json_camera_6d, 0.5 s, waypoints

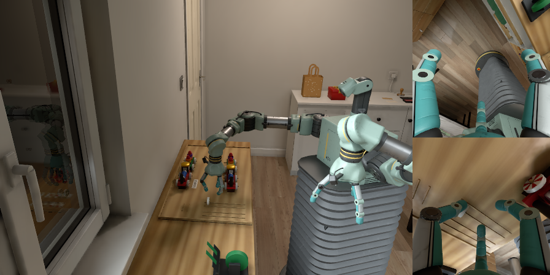R 38 246 1589, -2 92 39, 100 -1 6, 57, tips 0 -37 147, 32 19 147, -32 18 147. L 408 196 989, 0 92 39, -96 -11 27, 142, tips 0 82 147, 71 -41 147, -71 -41 147. Base. Camera 1697, 0 -92 -39
{"right": {"position": [0.038, 0.246, 1.589], "rotation": [-0.059, -0.395, 0.917, 0.998, -0.007, 0.061], "gripper": 0.057, "thumb": [0.000, -0.037, 0.147], "index": [0.032, 0.019, 0.147], "middle": [-0.032, 0.018, 0.147]}, "left": {"position": [0.408, 0.196, 0.989], "rotation": [-0.293, 0.376, -0.879, -0.956, -0.112, 0.271], "gripper": 0.142, "thumb": [0.000, 0.082, 0.147], "index": [0.071, -0.041, 0.147], "middle": [-0.071, -0.041, 0.147]}, "base": [0.000, 0.000, 0.000]}

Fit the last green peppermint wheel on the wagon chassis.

{"right": {"position": [0.029, 0.263, 1.557], "rotation": [-0.752, -0.344, 0.562, 0.648, -0.231, 0.726], "gripper": 0.057, "thumb": [0.000, -0.037, 0.147], "index": [0.032, 0.018, 0.147], "middle": [-0.032, 0.018, 0.147]}, "left": {"position": [0.408, 0.197, 0.988], "rotation": [-0.293, 0.376, -0.879, -0.956, -0.112, 0.271], "gripper": 0.142, "thumb": [0.000, 0.082, 0.147], "index": [0.071, -0.041, 0.147], "middle": [-0.071, -0.041, 0.147]}, "base": [-0.001, 0.000, 0.000]}
